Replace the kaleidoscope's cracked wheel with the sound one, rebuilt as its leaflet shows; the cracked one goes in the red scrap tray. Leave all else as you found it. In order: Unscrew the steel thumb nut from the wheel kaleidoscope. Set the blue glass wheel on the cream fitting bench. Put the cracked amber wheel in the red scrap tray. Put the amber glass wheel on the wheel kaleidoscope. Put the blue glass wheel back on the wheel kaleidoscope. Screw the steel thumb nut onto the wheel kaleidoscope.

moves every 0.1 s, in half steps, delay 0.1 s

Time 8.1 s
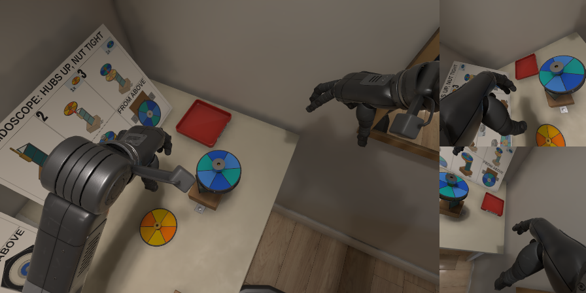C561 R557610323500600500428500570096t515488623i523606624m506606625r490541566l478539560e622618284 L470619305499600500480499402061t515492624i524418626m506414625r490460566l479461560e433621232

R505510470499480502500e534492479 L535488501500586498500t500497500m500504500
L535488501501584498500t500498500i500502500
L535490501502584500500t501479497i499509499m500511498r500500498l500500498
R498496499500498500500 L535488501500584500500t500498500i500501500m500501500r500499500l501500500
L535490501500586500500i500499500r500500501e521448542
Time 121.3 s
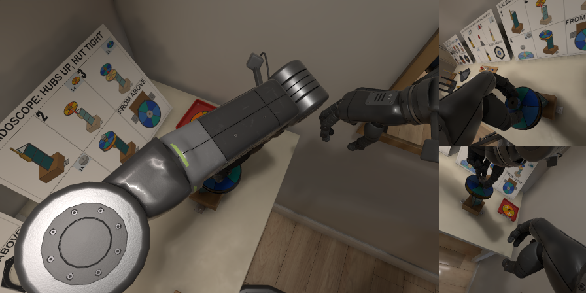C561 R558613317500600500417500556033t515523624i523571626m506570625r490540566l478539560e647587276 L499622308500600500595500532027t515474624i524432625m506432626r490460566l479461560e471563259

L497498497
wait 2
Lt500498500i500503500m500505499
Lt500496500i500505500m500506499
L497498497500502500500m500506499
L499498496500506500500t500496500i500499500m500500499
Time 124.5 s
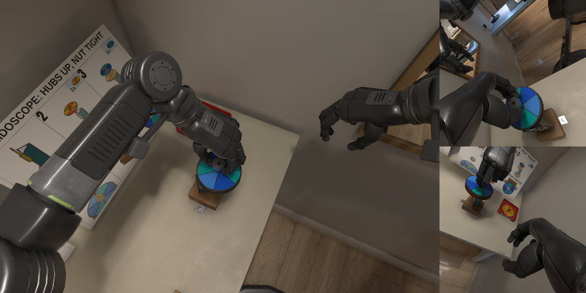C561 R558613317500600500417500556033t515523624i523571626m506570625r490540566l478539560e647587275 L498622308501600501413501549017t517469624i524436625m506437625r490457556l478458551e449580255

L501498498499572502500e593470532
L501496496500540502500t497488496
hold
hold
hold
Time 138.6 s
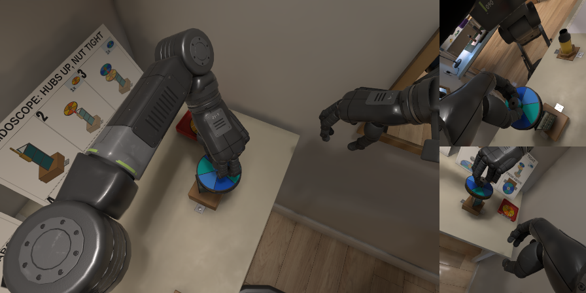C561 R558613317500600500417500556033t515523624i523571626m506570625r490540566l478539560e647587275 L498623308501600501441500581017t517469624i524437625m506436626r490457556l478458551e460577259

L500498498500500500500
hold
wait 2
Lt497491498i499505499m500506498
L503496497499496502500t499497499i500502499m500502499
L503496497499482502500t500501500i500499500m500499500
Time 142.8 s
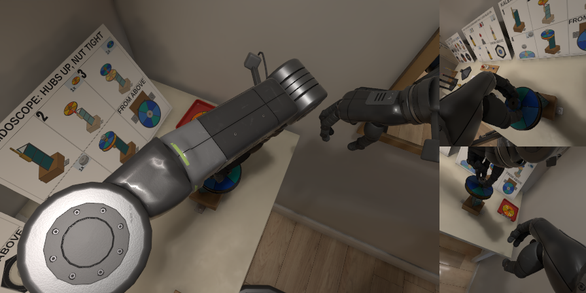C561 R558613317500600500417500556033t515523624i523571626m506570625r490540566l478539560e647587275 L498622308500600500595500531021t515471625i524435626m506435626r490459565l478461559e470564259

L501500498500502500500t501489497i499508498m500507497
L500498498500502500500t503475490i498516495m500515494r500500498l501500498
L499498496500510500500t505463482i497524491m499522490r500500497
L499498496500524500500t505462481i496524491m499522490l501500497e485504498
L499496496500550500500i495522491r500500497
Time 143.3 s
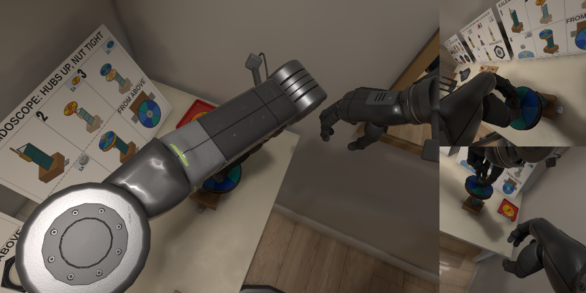C561 R558613317500600500417500556033t515523624i523571626m506570625r490540566l478539560e647587275 L499623308500600500597500526014t515467624i526438625m505437625r490459563l479460557e469564259

L499496496500578500500r500500497l501500498e448498488
L499498496502596500500t504463480l500500498
L499498496501602498500r500500497l500500498
L498498499500602500500e426478469
L498498499500604500500r500499497l500499498
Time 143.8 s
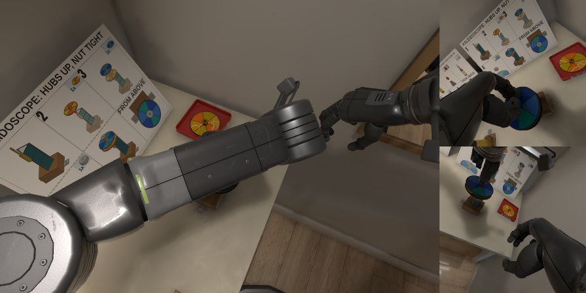C561 R558613317500600500417500556033t515523624i523571626m506570625r490540566l478539560e647587275 L499623308500600500588500452015t516467624i524438625m505437625r490460559l479460554e452561254

L498498499500602500500
L498498499500604498500
L498498499500602498500r500499499l500499499
L498498499500602498500
L498498500500600500500e440522457
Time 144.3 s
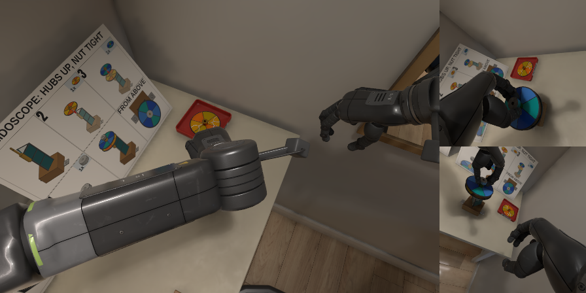C561 R558613317500600500417500556033t515523624i523571626m506570625r490540566l478539560e647587275 L498623307500600500514500401015t516467624i524438625m505437625r490458557l478459552e431564243

L498498500502592500500r499499499l500499499
L500498500501586498500
L500498500500582498500
L500498500500580498500t502462481m500519491
L500498500500580498500e504530509
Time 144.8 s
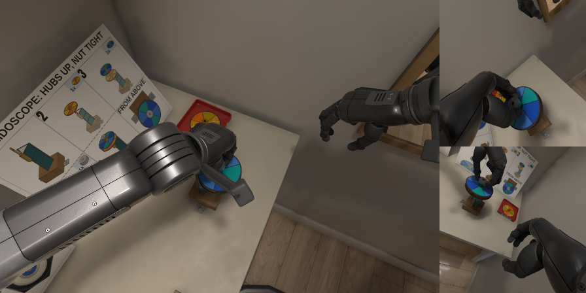C561 R558613317500600500417500556033t515523624i523571626m506570625r490540566l478539560e647586275 L498623307499600500439500421015t517468624i524438625m506438625r490457556l478458551e424571237

L500498500498582499500
L500498500498580500500
L502498500500568498500
L502498500500552498500
L501498498498546499500e531510525
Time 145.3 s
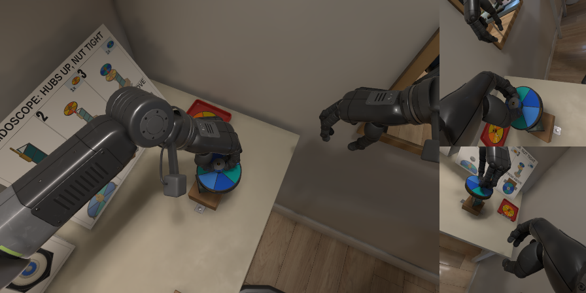C561 R558613317500600500417500556033t515523624i523571626m506570625r490540566l478539560e647586275 L498623308500600501404500472015t517468624i524438625m507438625r490457556l478458551e428578242

L501498498498546500500
L502498500498544500500
L501498498498544500500t500461480
L501498498500544500500
L501496498500544500500
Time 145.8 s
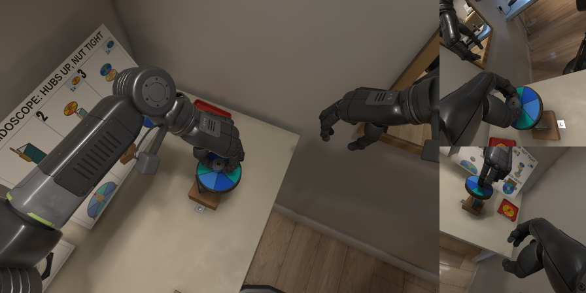C561 R558613317500600500417500556033t515523624i523571626m506570625r490540566l478539560e647586275 L498623308500600500401500515015t517468624i524438625m507438625r490457556l478458551e438581249

L502496500498546500500
L502498500498544500500
L501498498498544500500e550490527
L501496498498544500500
L501496498498546500500
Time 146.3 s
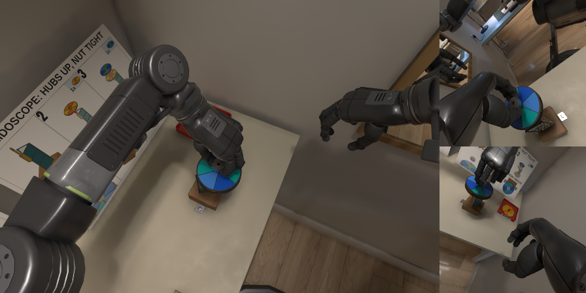C561 R558613317500600500417500556033t515523624i523571626m506570625r490540566l478539560e647587275 L498623308500600500415500552015t517468624i524438625m507438625r490457556l478458551e449580255

L501496498500546500500
L501496496500546502500e556480519
L499496496499542502500
L499496496499526502500t496462480m498516492
hold
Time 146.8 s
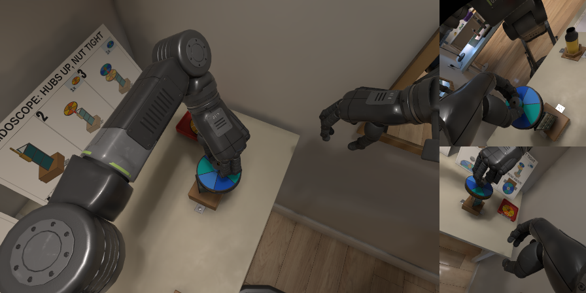C561 R558613317500600500417500556033t515523624i523571626m506570625r490540566l478539560e647586275 L498623308500600500440500580015t521468624i524437626m507440625r490457556l478458551e461577259

hold
hold
L501496496t494463481
Lt496464482
Lt496482494i499511497m501507497
Lt501500500i500499500m500500501
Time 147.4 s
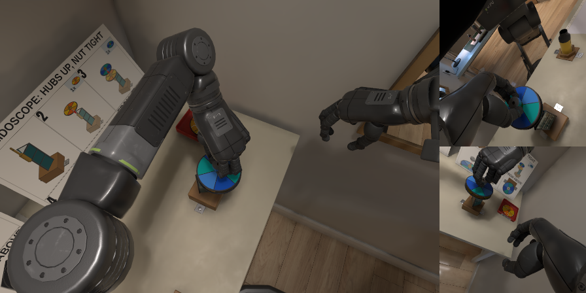C561 R558613317500600500417500556033t515523624i523571626m506570625r490540566l478539560e647586275 L498623308500600500441500581014t519467624i523436626m504440625r490457556l478458551e461577259

L501496496500490500500t500501500m500499500
L499496496500474500500t499501500i499498500m500498500e474498494
L497498497501448498500t499500499i500498499m500497499
L497498497502418500500t499501499i500497500m500496500e407502466
L497498495500400500500t498504499i500496500m501495500r500502503l500500502
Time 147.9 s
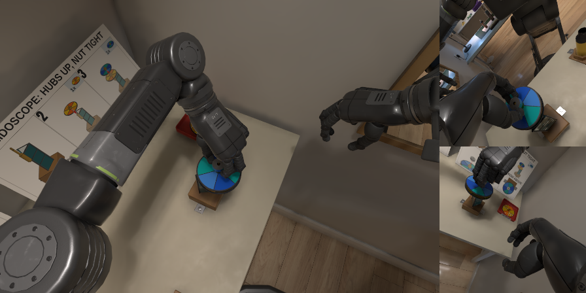C561 R558613317500600500417500556033t515523624i523571626m506570625r490540566l478539560e647586275 L498623308499600500416499555022t519471624i523433625m504437625r490457556l478458551e449577255

L499498494500394498500t496504500i500498500r500502506l501502505e397494443
L499498496501390498500i501501499m502497500r501502506l501503506
L499498496502390500500t498500501i501502500r500500503l500501503e421468439
L501496496501400498500r500500502l500500502
L501496496501414498500r500500502l500500502e466444461
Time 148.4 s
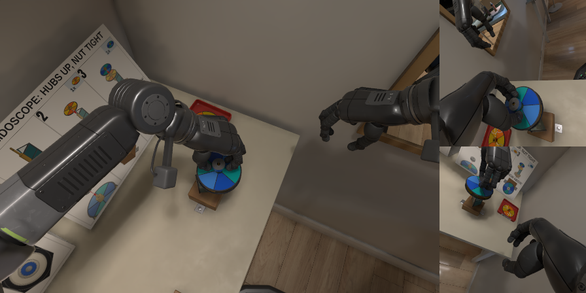C561 R558613317500600500417500556033t515523624i523571626m506570625r490540566l478539560e647586275 L498623308499600500407499464028t516475624i524432625m506432625r490460562l478460556e427572241

L500498498501442498500
L500498498501474498500t499500500r500500502
Lr500500502l501500501
hold
L498498499500500500500
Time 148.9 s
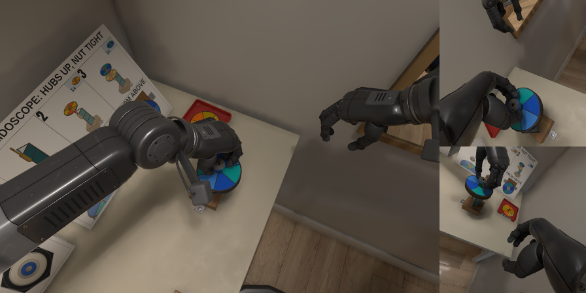C561 R558613317500600500417500556033t515523624i523571626m506570625r490540566l478539560e647586275 L498623308501600500419501442027t515474625i524432626m506432625r490460566l479460559e425566238

Ll500501501
Lt500496500i500504500m500503500
Lt500494500i500506500m500508500
L497498497500500502500i500506500m500504500
L498498499500502502500t500500499i500506500m500505500
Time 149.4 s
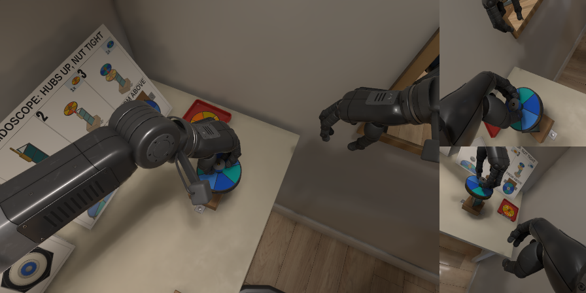C561 R558613317500600500417500556033t515523624i523571626m506570625r490540566l478539560e647586275 L498623308500600500419500441020t515472625i524437626m506437626r490460566l479461560e425566238

L500498498t501489497i499505498m500504498l500500499
L500498498500502500500t502474491i498512496m500512495r500500498l501500498
L497498497500506500500t504460482i497517492m499517491r500500497l501500497
L498498499500520500500t505458480i497518492m499518491r500500497
L500496498500534500500i496519492m499519490r500500497l501500497
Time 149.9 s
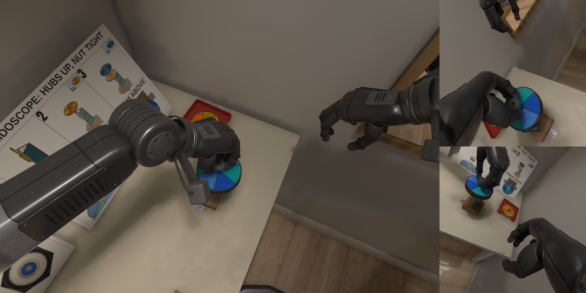C561 R558613317500600500417500556033t515523624i523571626m506570625r490540566l478539560e647586275 L498623308499600500415499447015t517469624i525439625m506438625r490460563l479461557e426568239

L500496498500544498500t503460480r500500497
L500498498500548498500i495520492r500500497l501499498
L500498498500550500500t499461480i496521491r500500497l500500498e524522523
L499496496500546500500
L501496496500534500500t494462480i498523490m500516492r500499497l500500498
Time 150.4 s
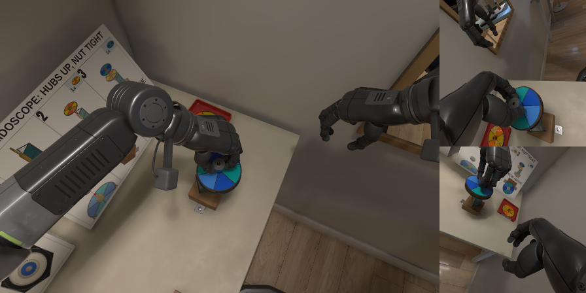C561 R558613317500600500417500556033t515523624i523571626m506570625r490540566l478539560e647586275 L498623308500600500401500485014t524468624i523437626m505441624r490460559l479461554e430575244

L501496496500524500500
L499496496502518500500t491462481m500514493l500499499
L499496496502518500500
L499496496500518500500t489462481m500515492r499499499l500499499
L500496498500518500500
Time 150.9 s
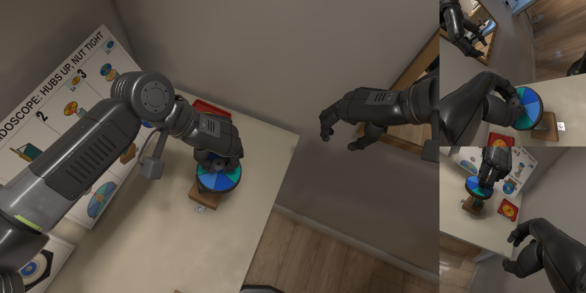C561 R558613317500600500417500556033t515523624i523571626m506570625r490540566l478539560e647586275 L498623308500600500400500503012t525467624i524439625m505441624r490459557l479460552e433577246

L500496498500516500500t488463480i497521491r500498499l500499499
L500498498500496500500t487463480
hold
Lt486463480i494516493m501517491l500499500
hold
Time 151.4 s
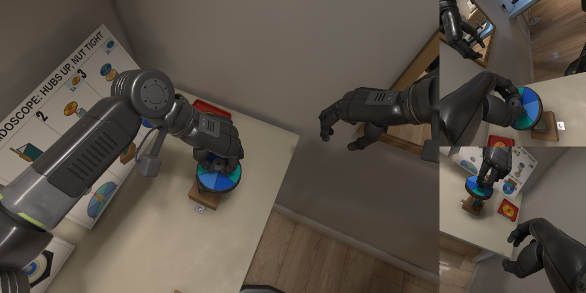C561 R557613317500600500417500556033t515523624i523571626m506570625r490540566l478539560e647586275 L498623308501600500400501503012t523467624i526441625m505439625r490457556l478459551e434577246

hold
Lt493472488i497512496m498514494
L498496507502498500500t500492498i501501500m497506498
Lt504501500i502496501m498501500
L498494509t503502500i502495501m499500500
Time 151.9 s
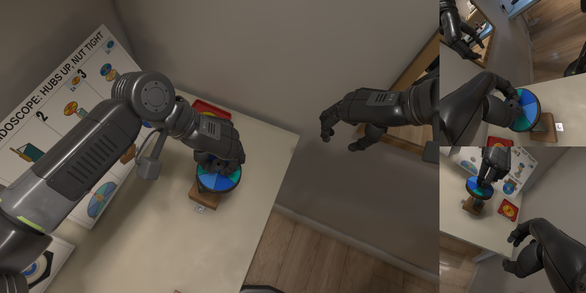C561 R558613316500600500417500556033t515523624i523571626m506570625r490540566l478539560e647586275 L498623306501600499400501503013t520468624i524443624m508436626r490457556l478458551e434577246

L497480505t501502499i501496500m499499499
L497462497502496500500t499501500i501497500m499498499
L496448483502492500500t497505500i500494500m499494499r500501502l500501501
L495446462500486502500t495511500i499488500m499489500r500502504l501503503e471464474
L490458435500476502500t494515500i498484500m500485500r500501503l500501503e446462450
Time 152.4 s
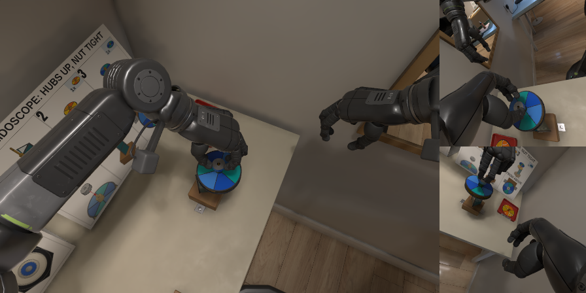C561 R558613317500600500417500556033t515523624i523571626m506570625r490540566l478539560e647586275 L498614305500600500400500498030t521475624i526432625m507430625r490458558l478459552e430572244

L488474410500466500500t495516500i499484500m500485500r500501506l501501505e428468427
L485484399500460498500i499489500m500491500e425472414
L487486398500460498500t498505500r500501504l500500503e437468415
L488486404500464500500l500500502
L490486412498468500500r500500502l500500502
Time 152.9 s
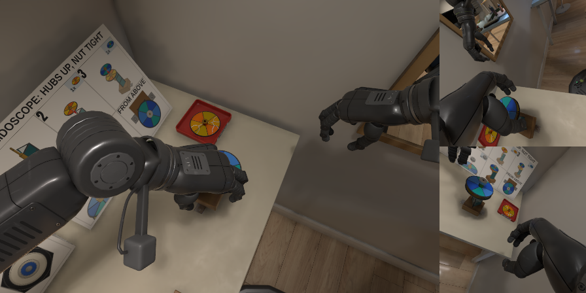C561 R557613317500600500417500556033t515523624i523571626m506570625r490540566l478539560e647586275 L494609281500600501406500466060t516491624i524416625m507416625r491460564l478460558e413563223

L492490434498476500500
L496492458500484500500
L497496478500492500500l500501501
hold
hold
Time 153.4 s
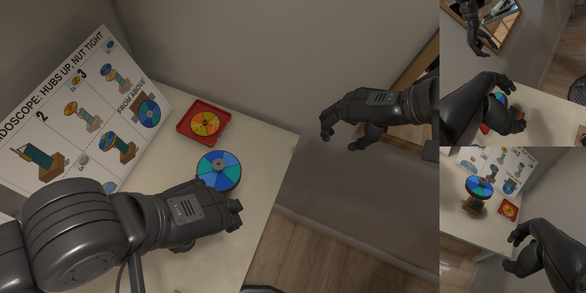C561 R558613317500600500417500556033t515523624i523571626m506570625r490540566l478539560e647586275 L493607271500600501411500454060t515491624i524416625m506416625r491460566l478461560e409561214

hold
hold
hold
L498498499
hold
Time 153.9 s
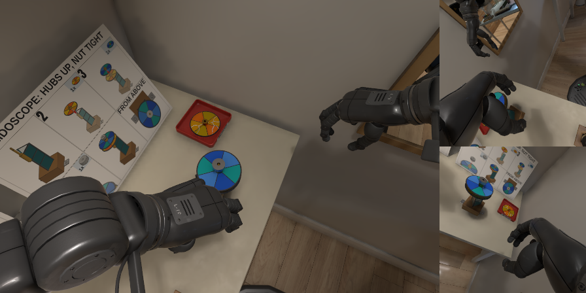C561 R558613317500600500417500556033t515523624i523571626m506570625r490540566l478539560e647586275 L493607271500600501411500454060t515491624i524416625m506416625r491460566l478461560e409561214

hold
hold
hold
hold
hold
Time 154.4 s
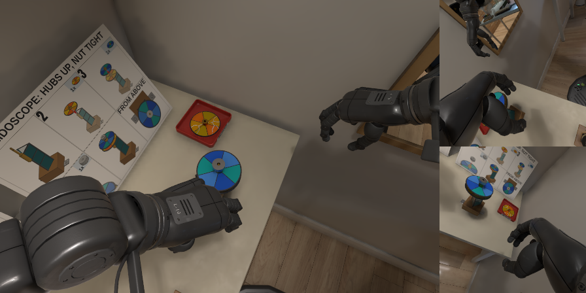C561 R558613317500600500417500556033t515523624i523571626m506570625r490540566l478539560e647586275 L493607271500600501411500454060t515491624i524416625m507416625r491460566l478461560e409561214

done
